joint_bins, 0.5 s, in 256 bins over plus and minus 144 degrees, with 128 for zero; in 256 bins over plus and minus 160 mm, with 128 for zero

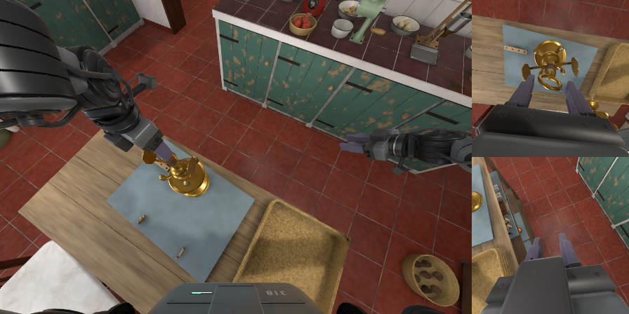R joints 45 93 -51 113 -46 15 70, 471 -404 270, 45 46 -77, 71 -70 0, 36. L joints 144 41 -120 125 -74 37 -44, 383 202 417, 0 0 -100, -53 -85 0, 62. Torso joints 522. Base. Head 0 69. Camera 216 0 779, 36 0 -93, 0 -100 0

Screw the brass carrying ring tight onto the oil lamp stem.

128 128 128 128 128 128 128 98 128 128 127 128 129 128 169 53 128 128 128 128 128 128
